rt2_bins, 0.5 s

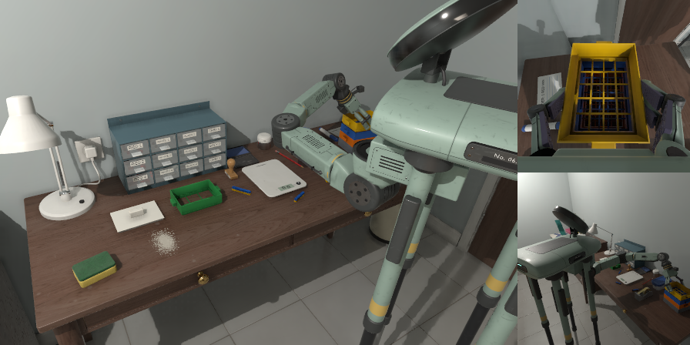R 480 -616 137, -37 -57 -74, -84 55 0, 105. Base. Camera 22 849 770, 47 -71 -53, -82 -57 3

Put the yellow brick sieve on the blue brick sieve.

0 128 128 122 128 128 128 49 128 128 128
